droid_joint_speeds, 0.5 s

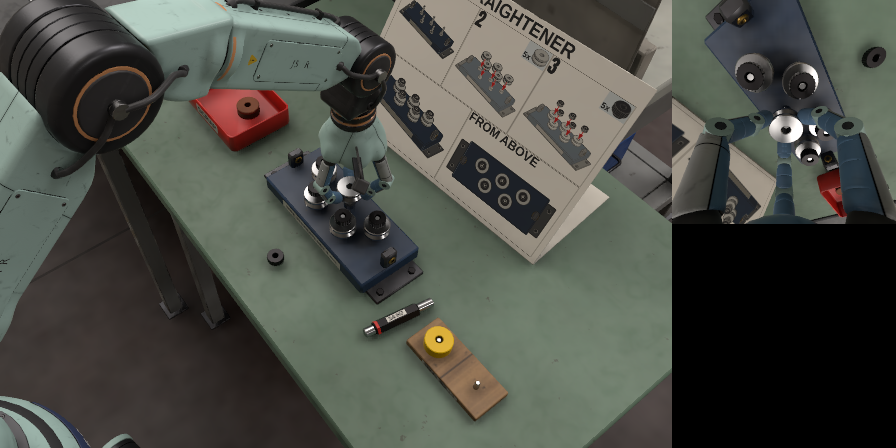R joints 4 36 80 1 56 -114, 567 -38 77, 0 0 -100, -33 94 0, 34, tips 0 -23 146, 23 13 146, -21 13 146. Torso joints 267. Base. Camera 108 -456 876, 41 40 -82, 70 -72 -1

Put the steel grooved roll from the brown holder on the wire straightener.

[0.00, 0.05, 0.02, 0.00, -0.08, 0.00, 0.87, 0.000, 0.000, 0.000, 0.000, 0.000, 0.000, 0.000, 0.000, 0.000, 0.000, 0.000, 0.000, 0.000]
